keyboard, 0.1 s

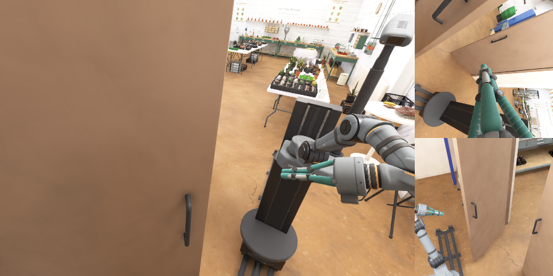R 282 407 478, -74 47 48, -54 -84 0, 2. Base. Camera 1642, 4 52 85, 100 -8 0

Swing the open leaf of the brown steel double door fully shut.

> x1 B 28 3 -1.5
